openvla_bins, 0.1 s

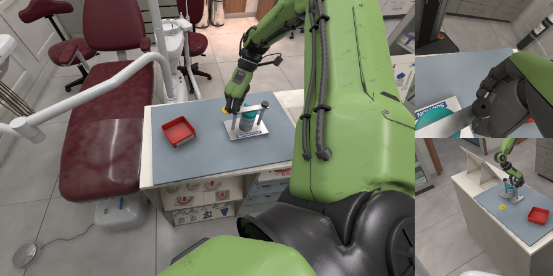R 111 -116 675, 6 52 85, -63 68 -37, 28, tips 13 26 124, 24 70 125, 6 69 125, -11 43 56. Base. Camera 633, 0 -59 -81

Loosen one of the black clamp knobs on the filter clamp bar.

128 128 128 130 143 150 93 128 128 128 128 128 128 128 128 128 128 128 128 128 128 128
